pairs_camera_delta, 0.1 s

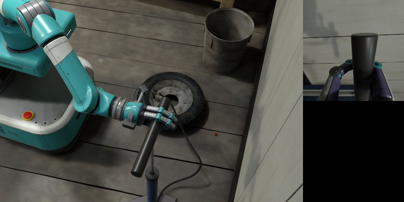R 50 61 897, 94 29 -17, 2 -56 -83, 0, tips 0 5 118, 10 9 123, -10 9 124. Camera 1482, 0 -57 -82

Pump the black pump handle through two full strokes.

position x=+2 y=+12 z=+17 rotation rx=+0.1 ry=+1.0 rz=-0.8 grip=+1 thumb thumb_x=+0 thumb_y=-5 thumb_z=+2 index index_x=+0 index_y=-6 index_z=-1 middle middle_x=+0 middle_y=-7 middle_z=-1
